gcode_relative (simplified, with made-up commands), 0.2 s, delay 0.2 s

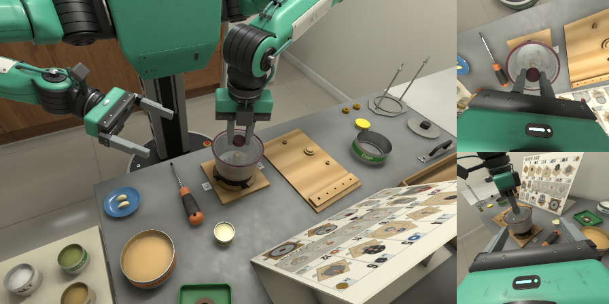R 505 -168 184, 63 73 -26, 76 -65 0, 110. L 560 2 144, 1 0 -100, 42 91 0, 28. Base. Camera 906 -230 550, -58 35 -74, 46 89 6

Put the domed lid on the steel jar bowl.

T1 G91 G1 X0.4 Y0.0 Z-0.2
T2 G91 G1 X0.3 Y-0.9 Z11.2 A0.0 B0.0 C0.0 S21.7
